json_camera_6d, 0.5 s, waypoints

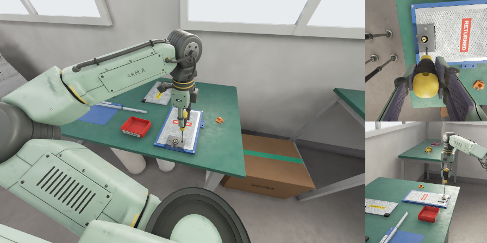R 1 -9 475, 0 68 73, 30 -70 65, 31. Base. Head 13 47. Camera 530, 0 -68 -73
{"arm": {"position": [0.001, -0.009, 0.475], "rotation": [-0.953, -0.224, 0.202, 0.302, -0.698, 0.649], "gripper": 0.031}, "base": [0.000, 0.000, 0.000], "head": [0.231, 0.818]}

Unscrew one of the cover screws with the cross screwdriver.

{"arm": {"position": [0.003, -0.012, 0.480], "rotation": [-0.676, 0.539, -0.503, -0.737, -0.494, 0.461], "gripper": 0.022}, "base": [0.000, 0.000, 0.000], "head": [0.232, 0.818]}
